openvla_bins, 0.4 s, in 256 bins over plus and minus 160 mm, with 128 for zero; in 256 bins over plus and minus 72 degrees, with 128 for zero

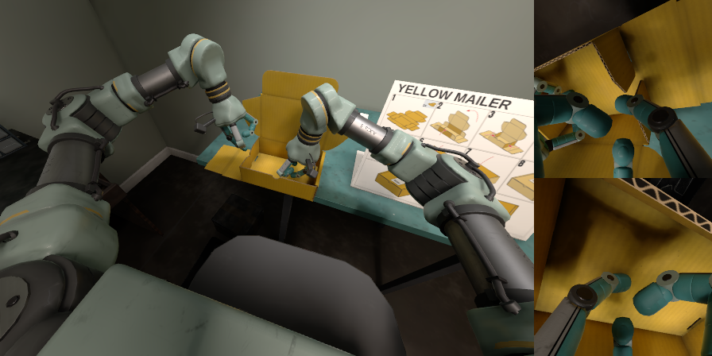R 85 -13 576, -14 60 79, -91 -40 15, 10, tips 0 1 146, 16 9 108, -17 9 108. L -70 -96 547, 31 71 63, -91 4 41, 10, tips 0 0 147, 17 -10 108, -16 -9 109. Base. Head 17 49. Camera 442, 0 -66 -75

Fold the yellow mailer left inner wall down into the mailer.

128 128 128 128 128 128 46 128 128 128 128 128 128 128 128 128 103 117 128 135 150 106 17 128 128 128 128 128 128 128 128 128 128 128 128 128 128
